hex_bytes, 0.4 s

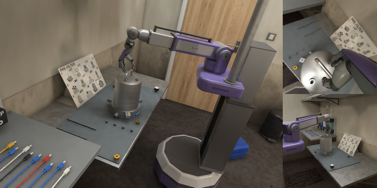R -13 515 1229, 49 87 -7, -86 50 12, 45, tips 15 18 122, 21 77 123, 4 78 123, -13 77 120, -28 79 107. Base. Camera 1555, 7 49 87, 99 -14 0

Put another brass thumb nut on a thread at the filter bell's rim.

8067FE7C980080080080B7FC7D18117F983C8008007BC7ED8007E67FA800800800800800800
